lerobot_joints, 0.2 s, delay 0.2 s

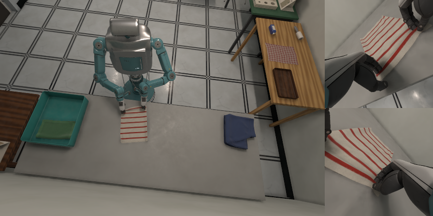R joints 38 16 -45 99 6 -84 46, 527 -90 816, -1 0 -100, 100 0 -1, 1, tips 16 39 123, 21 55 124, 4 55 125. L joints 48 26 -62 108 21 -89 63, 479 96 819, -11 0 -99, -99 -1 11, 37, tips 15 -22 124, 21 -75 126, 4 -72 125. Torso joints 291. Base. Camera 1086 160 2195, -38 8 -92, 6 100 6
{"right_j1.pos": 38.3, "right_j2.pos": 15.6, "right_j3.pos": -45.4, "right_j4.pos": 99.4, "right_j5.pos": 6.4, "right_j6.pos": -83.8, "right_j7.pos": 46.3, "right_grip.pos": 1, "right_thumb_x.pos": 16.2, "right_thumb_y.pos": 39.3, "right_thumb_z.pos": 123.1, "right_index_x.pos": 20.9, "right_index_y.pos": 55.0, "right_index_z.pos": 124.4, "right_middle_x.pos": 4.5, "right_middle_y.pos": 54.8, "right_middle_z.pos": 124.5, "left_j1.pos": 48.4, "left_j2.pos": 26.4, "left_j3.pos": -61.9, "left_j4.pos": 107.6, "left_j5.pos": 20.7, "left_j6.pos": -88.9, "left_j7.pos": 63.3, "left_grip.pos": 38, "left_thumb_x.pos": 15.1, "left_thumb_y.pos": -21.8, "left_thumb_z.pos": 124.2, "left_index_x.pos": 21.5, "left_index_y.pos": -74.6, "left_index_z.pos": 125.7, "left_middle_x.pos": 4.4, "left_middle_y.pos": -72.1, "left_middle_z.pos": 125.0, "t1.pos": 291.1, "forward.pos": 0.0, "left.pos": 0.0, "turn_left.pos": 0.0}

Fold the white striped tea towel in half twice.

{"right_j1.pos": 36.0, "right_j2.pos": 16.6, "right_j3.pos": -45.9, "right_j4.pos": 103.3, "right_j5.pos": 5.3, "right_j6.pos": -85.5, "right_j7.pos": 47.4, "right_grip.pos": 0, "right_thumb_x.pos": 17.5, "right_thumb_y.pos": 53.4, "right_thumb_z.pos": 117.8, "right_index_x.pos": 20.1, "right_index_y.pos": 45.6, "right_index_z.pos": 120.7, "right_middle_x.pos": 3.9, "right_middle_y.pos": 51.3, "right_middle_z.pos": 122.1, "left_j1.pos": 46.7, "left_j2.pos": 27.4, "left_j3.pos": -62.4, "left_j4.pos": 111.4, "left_j5.pos": 19.8, "left_j6.pos": -91.0, "left_j7.pos": 64.7, "left_grip.pos": 37, "left_thumb_x.pos": 15.3, "left_thumb_y.pos": -22.3, "left_thumb_z.pos": 124.3, "left_index_x.pos": 21.3, "left_index_y.pos": -71.6, "left_index_z.pos": 125.7, "left_middle_x.pos": 4.5, "left_middle_y.pos": -72.1, "left_middle_z.pos": 125.0, "t1.pos": 290.9, "forward.pos": -0.2, "left.pos": 0.0, "turn_left.pos": 0.0}
